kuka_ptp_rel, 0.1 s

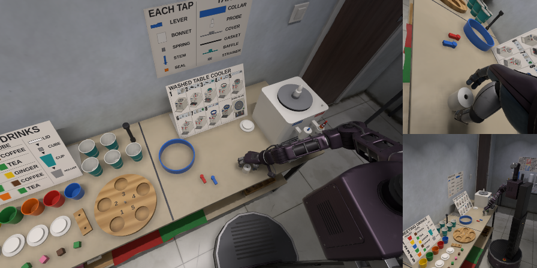R joints 55 20 -111 95 19 -37 51, 367 78 45, 0 -1 -100, 50 87 -1, 52, tips 12 7 104, 20 72 105, 5 72 105, -8 34 56, -18 33 50. Torso joints 780. Base. Camera 5 386 988, 52 -11 -85, -16 -99 2

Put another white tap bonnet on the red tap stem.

PTP_REL {A1 -0.26, A2 -0.14, A3 0.02, A4 -0.51, A5 -0.12, A6 0.30, A7 -0.07}
GRIP(52.2)
